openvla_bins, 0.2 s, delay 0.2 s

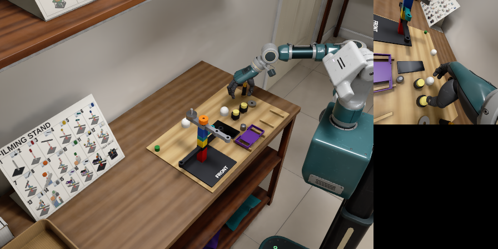R 242 -134 1663, -1 73 69, -99 9 -11, 58, tips 15 10 124, 24 83 125, 6 83 125, -10 40 66, -21 39 60. Base. Camera 1179, 1 -73 -69

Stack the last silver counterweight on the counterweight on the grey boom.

151 128 162 127 127 127 155 128 128 128 128 128 128 128 128 128 128 128 128 128 128 128 128 128 128
